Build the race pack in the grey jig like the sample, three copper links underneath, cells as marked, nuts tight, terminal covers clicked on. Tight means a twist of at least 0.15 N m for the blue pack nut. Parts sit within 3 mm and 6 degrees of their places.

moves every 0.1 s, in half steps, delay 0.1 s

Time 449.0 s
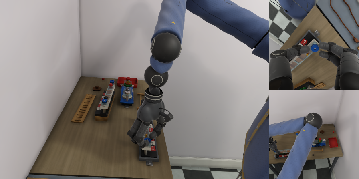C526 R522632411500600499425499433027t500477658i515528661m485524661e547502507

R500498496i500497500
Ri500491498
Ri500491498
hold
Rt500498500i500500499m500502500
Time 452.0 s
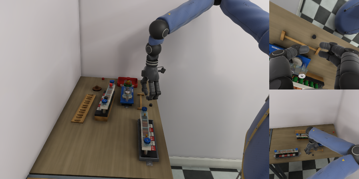C526 R528636508500600500539500408028t500474658i515524660m485524660e611504561

hold
hold
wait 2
R508502500
R516508502
R516518504
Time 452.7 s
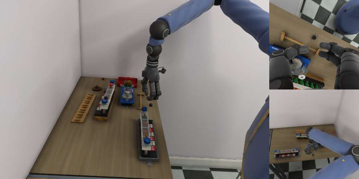C526 R529637509500600500538500408028t500474658i515524660m485524660e611504562

R512530502502498500500
R506542500e494544514
R502544498e496560520
R502536498e498550516
R502522498e498528508
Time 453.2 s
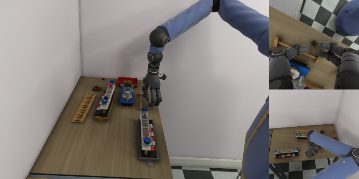C526 R531648510500600500539500408028t500474658i515524660m485524660e611515565

R502510496e500512504
hold
R500496498
hold
hold
hold
